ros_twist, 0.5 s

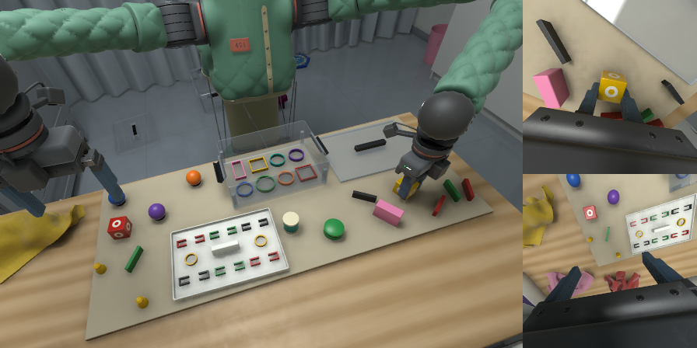R 800 -385 253, 0 0 -100, 0 100 0, 110. L 764 260 38, 0 0 -100, -39 92 0, 37. Camera 1120 -127 587, -66 7 -74, 19 98 -8

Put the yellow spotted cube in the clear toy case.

right_twist: {linear: {x: 0.001, y: 0.000, z: -0.001}, angular: {x: 0.00, y: 0.00, z: 0.00}}
right_gripper: {position: 0.110}
left_twist: {linear: {x: -0.001, y: -0.003, z: 0.060}, angular: {x: -0.02, y: 0.00, z: 0.00}}
left_gripper: {position: 0.031}
